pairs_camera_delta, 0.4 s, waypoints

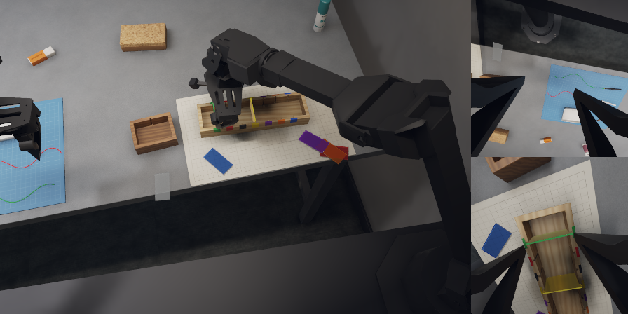R -35 -96 848, -10 45 89, -16 -89 44, 66. L -345 -3 620, 4 47 88, -99 13 -3, 66. Camera 767, 0 -43 -90

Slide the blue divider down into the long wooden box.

R: position x=+1 y=+4 z=-23 rotation rx=+3.4 ry=+2.5 rz=-6.4 grip=-1 | L: rotation rx=-0.1 ry=+0.0 rz=+0.0
